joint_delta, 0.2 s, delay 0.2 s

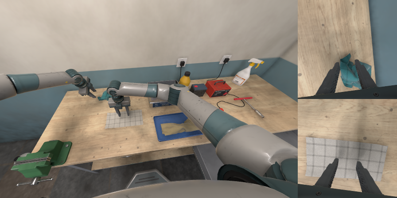R joints 67 1 -83 83 66 -93 82, 561 116 957, 0 0 -100, -4 -100 0, 53. L joints 92 44 -116 82 -102 49 -44, 771 358 995, 38 0 -93, 93 0 38, 45. Torso joints 858. Base. Head -8 48. Camera 135 -8 1581, 66 -9 -75, -14 -99 0

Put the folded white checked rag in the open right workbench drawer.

R485494491485486515494500 L500500500500500500501500 B500500500
